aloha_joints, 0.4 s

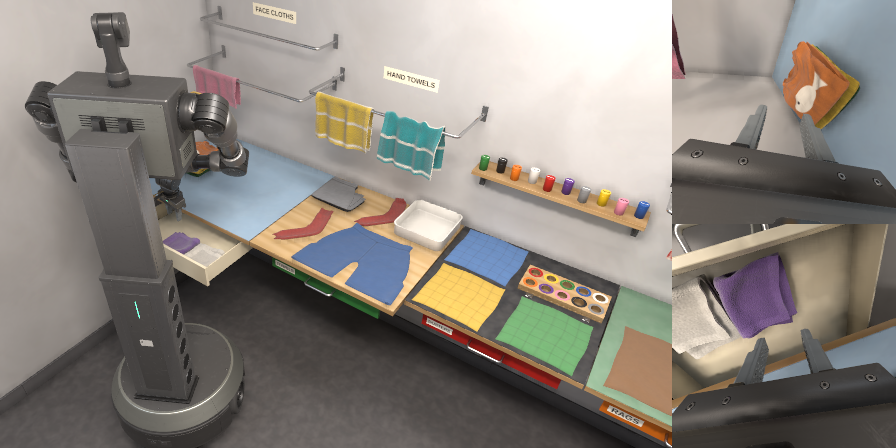R joints 38 4 -91 92 -70 -64 14, 311 28 823, 22 12 -97, 49 85 21, 45. L joints 24 13 -52 96 27 -54 -71, 632 83 1006, 85 -14 -50, -49 13 -86, 45. Torso joints 918. Base. Camera -1396 -762 2112, 80 6 -60, 9 -100 3
[0.419, 0.234, -0.914, 1.674, 0.463, -0.944, -1.235, 0.41, 0.659, 0.061, -1.592, 1.601, -1.218, -1.116, 0.239, 0.41, 0.918, 0.000, 0.000, 0.000]

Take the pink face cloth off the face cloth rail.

[0.456, 0.235, -0.873, 1.704, 0.392, -0.979, -1.217, 0.41, 0.700, 0.257, -1.508, 1.837, -1.092, -1.181, 0.318, 0.41, 0.918, 0.000, 0.000, 0.000]
